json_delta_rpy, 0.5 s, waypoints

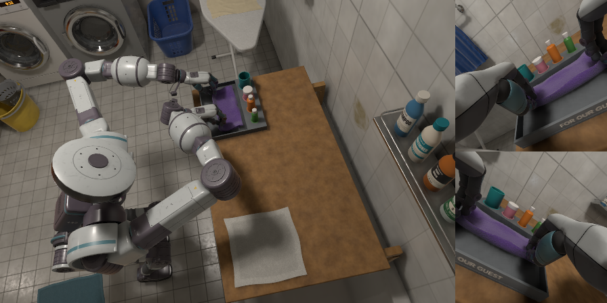R 607 350 58, 37 -1 -93, 93 1 37, 0, tips 23 52 151, 30 70 154, 6 68 153. L 607 551 56, 36 2 -93, -93 0 -36, 0, tips 22 -49 152, 31 -68 155, 6 -66 153. Base. Camera 634 -537 1268, -1 51 -86, 98 -18 -12

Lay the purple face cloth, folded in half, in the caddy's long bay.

{"right": {"position": {"x": -17.3, "y": 0.5, "z": -18.6}, "rotation": {"roll": -0.2, "pitch": -1.7, "yaw": -0.2}, "thumb": {"thumb_x": 1.0, "thumb_y": 16.8, "thumb_z": -7.0}, "index": {"index_x": -0.6, "index_y": -14.8, "index_z": -5.9}, "middle": {"middle_x": 0.2, "middle_y": -2.8, "middle_z": -1.2}}, "left": {"position": {"x": -17.3, "y": 0.4, "z": -18.0}, "rotation": {"roll": -0.4, "pitch": -1.8, "yaw": -0.5}, "thumb": {"thumb_x": 2.1, "thumb_y": -20.8, "thumb_z": -8.0}, "index": {"index_x": -1.4, "index_y": 17.7, "index_z": -7.1}, "middle": {"middle_x": 0.8, "middle_y": 4.3, "middle_z": -2.4}}, "base": {"forward": 0.0, "left": 0.1, "turn_left": 0.0}}
